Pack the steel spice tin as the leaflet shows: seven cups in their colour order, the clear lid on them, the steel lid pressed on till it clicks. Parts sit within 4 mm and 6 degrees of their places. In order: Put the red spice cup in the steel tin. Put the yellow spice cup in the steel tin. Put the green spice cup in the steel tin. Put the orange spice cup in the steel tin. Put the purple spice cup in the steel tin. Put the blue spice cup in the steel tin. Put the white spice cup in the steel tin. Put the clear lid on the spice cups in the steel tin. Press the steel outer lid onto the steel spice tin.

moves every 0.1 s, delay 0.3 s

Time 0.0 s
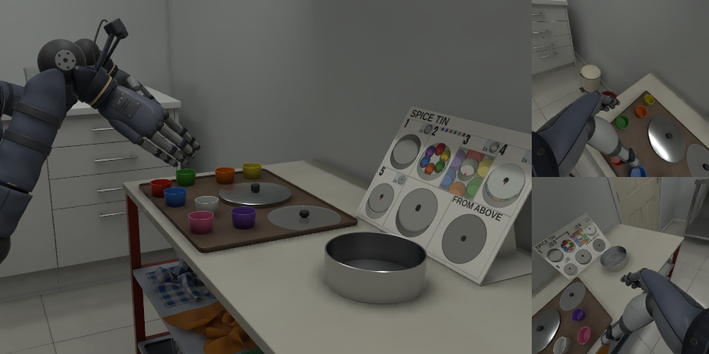C516 R458559510529564571580523445096t515488623i521606624m504606625r487607622l472604602e390591463 L425568651572565474492471405096t515512623i521394624m504394625r487393622l472396602e343577685

hold
Rm500498500
Ri498500500m500481499r500489501l500498501
Ri496500500m500456485r500458494l502476507
Ri495500500m502445462r502437467l506446496
Rm502459456r503449447l507439468
Ri498500500m502482469r502477457l505461455
Rl501489465
Rm500499494r500500496l500501484
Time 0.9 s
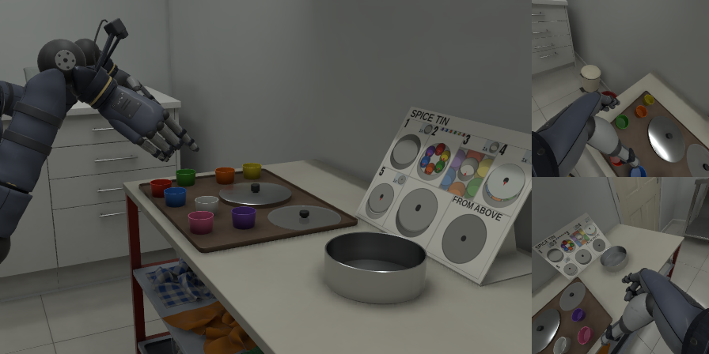C516 R458559510529564571580524445073t515488623i516605624m505548591r489543591l477550598e390591463 L425568651572565474492471405096t515512623i521394624m504394625r487393622l472396602e343577685

Rt500501500i500499500m500500495r500501495
R500499500t500509501i500491501l501500497
Rt500513501i500489501e497496496
R500499500t500515501i500485501r500500499
Rt500513500i500486500
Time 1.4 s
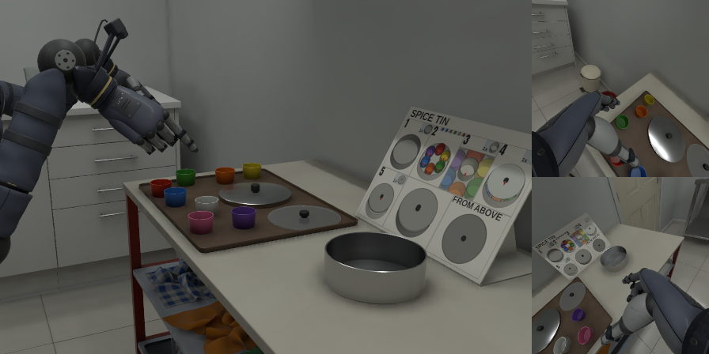C516 R458559510529564571580524445070t515489623i516604624m506543575r490540568l478539561e390591463 L425568651572565474492471405096t515512623i521394624m504394625r487393622l472396602e343577685

Rt500513500i500487500
Rt500514500i500488500
Rt500513500i500488500
Rt500510500i500488500
R499497500t500509500i500495500e499496499 L499497500e500497500
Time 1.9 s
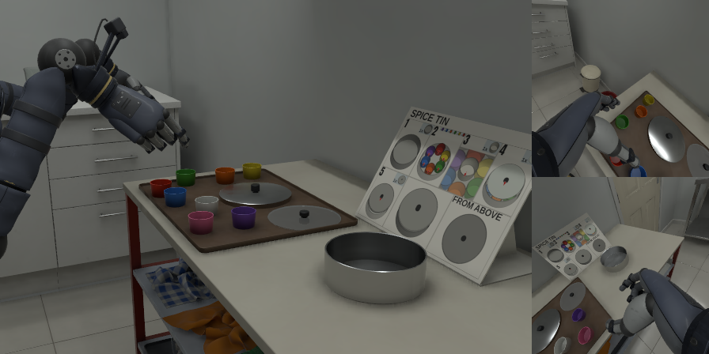C516 R458558510529564571580524445037t515510624i516582625m506544574r490540566l479539560e389590462 L425568651572565474492471405096t515512623i521394624m504394625r487393622l472396602e343577685

R500490500t500502500i500496500e499489499 L500490500e500490500
R500482500t500503500i499498500e501482500 L500482500e500482500
R499477500t500503499i500495499l500500499e502478500 L500477500e501478500
R499476500t501514496i501485496m500500498r500500497l500500498e502477500 L499476500e501478500
R500479500t500505499i500495499m501500500r500500499l500500499e500479500 L499479500e500480500
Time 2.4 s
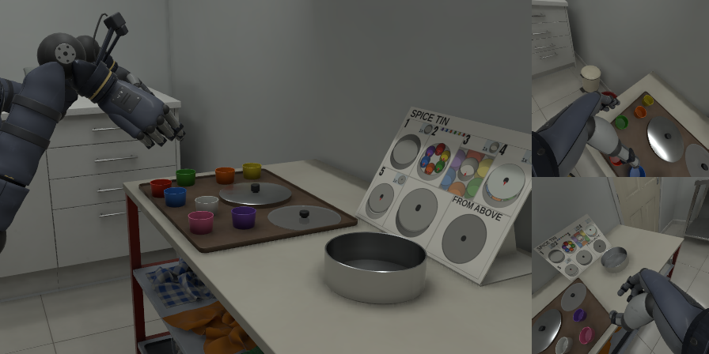C516 R458555510529564571580524445018t515523624i516570625m506543574r490540566l479539560e389588462 L425565651572565474492471405096t515512623i521394624m504394625r487393622l472396602e343575685

R500487500t501511498i501490498m500500498r500500498l500501498e497485501 L500486500e498485500
R500495500t499493502i499509502m500500502r500500502l500500501 Le498493500
Ri499508502
hold
hold
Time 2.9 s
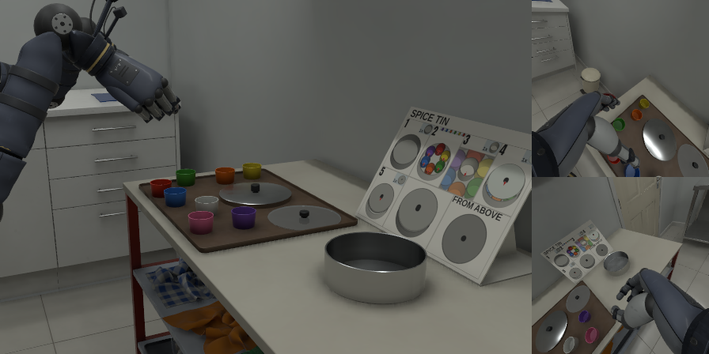C516 R458545510529564571580523445002t516534623i516559623m506543573r490540565l478539558e389576462 L425555651572565474492471405096t515512623i521394624m504394625r487393622l472396602e343563684

hold
B502500498
B511500490
B526499477
B540499464
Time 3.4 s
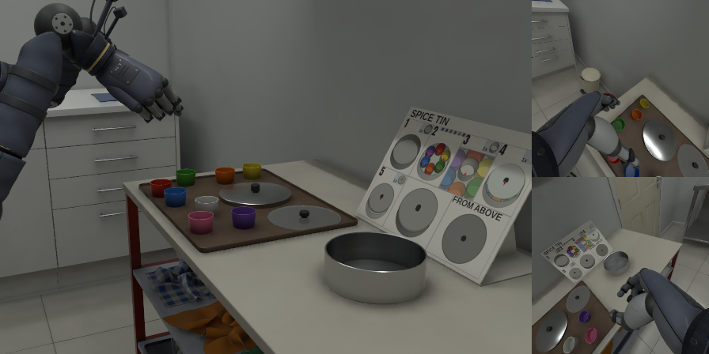C516 R458545510530564571580524445015t515526624i515568625m506543575r490540566l478539560e389576462 L425555651572565474492471405096t515512623i521394624m504394625r487393622l472396602e343563685

R506503502 L507504502 B550498456
B554498451
L501500499 B552498453
B545498460
B533499470
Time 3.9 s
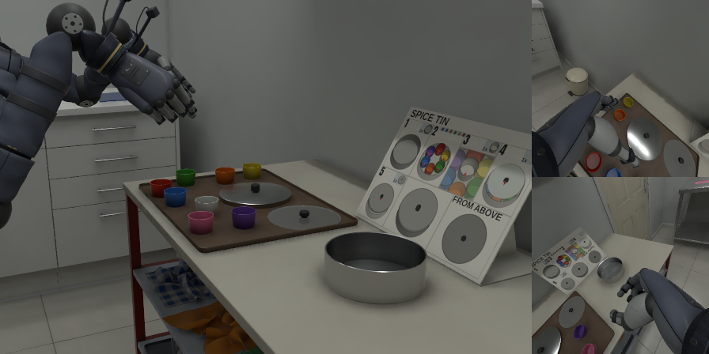C516 R469545503539564566572524435015t515525624i515568625m506543575r490540566l478539560e393577464 L456556646567565464479470407096t515512623i521394624m504394625r487393622l472396602e378564691

B518499485
R497498500 L496498501
hold
R496498500
hold
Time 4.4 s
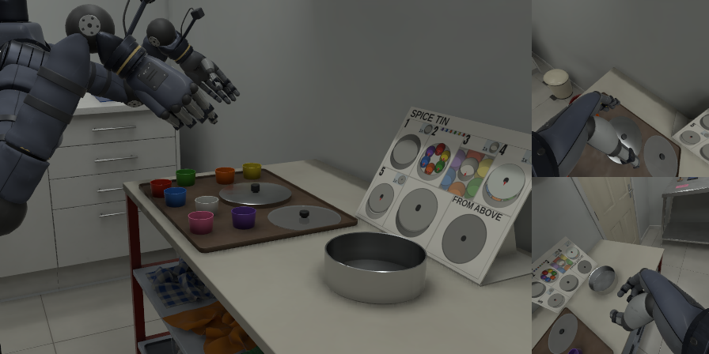C516 R475546496545564562566524428015t515525624i515568625m506543575r490540566l478539560e396576465 L476556641563565458470471409096t515512623i521394624m504394625r487393622l472396602e403563692

hold
hold
hold
L498499502
L499500509500498500500
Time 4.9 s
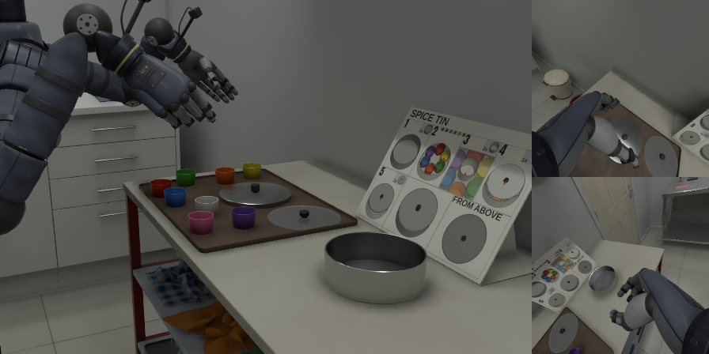C516 R475545497545564562566524428015t515525624i515568625m506543575r490540566l478539560e396576465 L475555641564565458471471409096t515512623i521394624m504394625r487393622l472396602e402563692

L499500518500496500500
L498500528500494500500
L497500536500493500500
L495500541500491500500e481498518
L493500544500489500500e480497518
